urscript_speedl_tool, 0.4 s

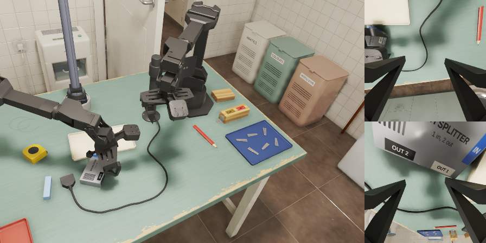R -115 766 592, 26 96 6, -34 4 94, 66. L 26 598 656, -1 100 3, 95 0 33, 66. Camera 799, 10 67 74, 99 -14 0

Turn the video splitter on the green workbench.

speedl(in_tool([0.008, 0.017, -0.063, 0.23, -0.08, 0.86]), a=5) # right
rq_move(0) # right
speedl(in_tool([0.000, 0.000, 0.000, 0.00, 0.00, 0.00]), a=5) # left
rq_move(0) # left
